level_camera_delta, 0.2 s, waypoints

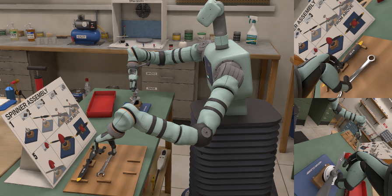R -74 572 1565, 0 100 1, -15 1 -99, 11, tips 15 23 91, 14 56 92, 5 36 62. L -167 636 1034, -1 100 0, 98 1 -19, 14, tips 14 -20 91, 14 -58 91, 5 -37 62. Base. Camera 683, 0 36 93, 100 1 0

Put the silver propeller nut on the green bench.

R499501501500546501501t500499500i500500500m500500501 L500500500500500500501t500500500i500500500m500500500 B500500500
